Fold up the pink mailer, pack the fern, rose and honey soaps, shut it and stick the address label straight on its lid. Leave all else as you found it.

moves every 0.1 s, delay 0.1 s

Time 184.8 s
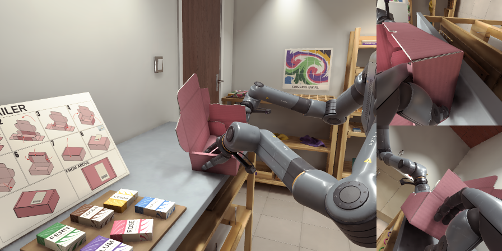C514 R546571524467576444462435434039t517514624i525567623m506573623r485579621e654560551 L513588471430566527464499407005t517466623i524443623m506446621r487446620e571561355

R493515481513499492500i502517503m500510503e493491506 Li499508497
R493515482517498489500i502521503m500514504 L504505507t503474491m500499501
R493514482518498488500t500503500m500514504r500497500
R494514481517498489500i502522503m500518505
R495515481516497489500t500504500i501514502m500514505r500498500
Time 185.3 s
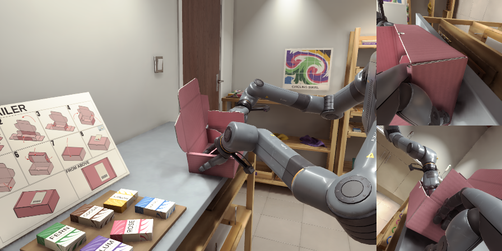C514 R545575523477590464454457422033t517515624i525566624m506564621r485577621e651553556 L512588469431567527463499407009t515474624i524450621m506446622r487448619e570559354

R495513481515497489500t500504500i501511501m500512504r500497500
R497501500500500500500t500505500i501510501m500513504r500496500 L497502500500500500500t505466489
Ri501513501m500518505r500498501
Ri501511501m500516503r500499500 Lt505471490
Ri501508500m500513502 Lt505475491i499506497
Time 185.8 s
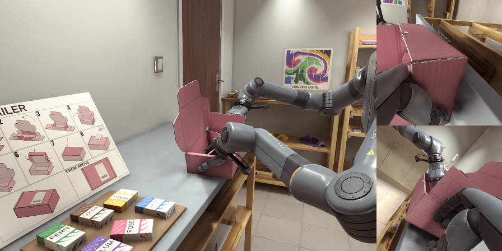C514 R544576523479593470452463420032t517521624i526571625m506569624r485571621e650552556 L510588467431568527462499407005t514469624i524448622m506446622r487448619e569558353

Rm500513502r500501500 L504502505
R499503496
R500507497m500512502 Li500505498
R500512498i500505500m500512502 L504503505
R499514498 L504505505
